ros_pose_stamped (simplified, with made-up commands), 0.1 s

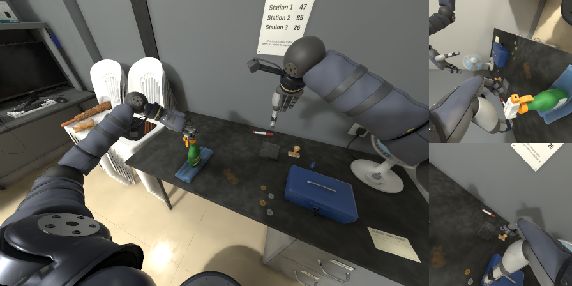R 610 21 380, 0 0 -100, 100 0 0, 96, tips 15 -12 123, 21 106 124, 4 106 125, -13 107 122, -28 104 102. L 544 356 255, 64 -7 -76, 11 99 1, 62, tips 15 -8 125, 24 -85 126, 7 -85 126, -10 -40 66, -22 -39 59. Camera 127 35 637, 69 31 -66, 41 -91 0
right_pose: {position: {x: 0.6102, y: 0.0211, z: 0.3799}, orientation: {x: -0.707, y: -0.707, z: 0.000, w: 0.000}}
right_gripper: {position: 0.0960}
right_thumb: {thumb_x: 0.0149, thumb_y: -0.0120, thumb_z: 0.1231}
right_index: {index_x: 0.0211, index_y: 0.1056, index_z: 0.1242}
right_middle: {middle_x: 0.0039, middle_y: 0.1063, middle_z: 0.1253}
right_ring: {ring_x: -0.0126, ring_y: 0.1067, ring_z: 0.1216}
right_little: {little_x: -0.0282, little_y: 0.1043, little_z: 0.1022}
left_pose: {position: {x: 0.5445, y: 0.3562, z: 0.2550}, orientation: {x: 0.053, y: 0.938, z: -0.016, w: 0.343}}
left_gripper: {position: 0.0619}
left_thumb: {thumb_x: 0.0152, thumb_y: -0.0083, thumb_z: 0.1248}
left_index: {index_x: 0.0241, index_y: -0.0851, index_z: 0.1258}
left_middle: {middle_x: 0.0068, middle_y: -0.0852, middle_z: 0.1256}
left_ring: {ring_x: -0.0098, ring_y: -0.0401, ring_z: 0.0660}
left_little: {little_x: -0.0218, little_y: -0.0395, little_z: 0.0593}

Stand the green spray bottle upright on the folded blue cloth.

right_pose: {position: {x: 0.6102, y: 0.0210, z: 0.3799}, orientation: {x: -0.707, y: -0.707, z: 0.000, w: 0.000}}
left_pose: {position: {x: 0.5229, y: 0.3635, z: 0.2843}, orientation: {x: 0.053, y: 0.938, z: -0.017, w: 0.342}}
left_gripper: {position: 0.0624}
left_thumb: {thumb_x: 0.0153, thumb_y: -0.0080, thumb_z: 0.1247}
left_index: {index_x: 0.0240, index_y: -0.0854, index_z: 0.1258}
left_middle: {middle_x: 0.0068, middle_y: -0.0855, middle_z: 0.1256}
left_ring: {ring_x: -0.0099, ring_y: -0.0401, ring_z: 0.0661}
left_little: {little_x: -0.0216, little_y: -0.0395, little_z: 0.0594}
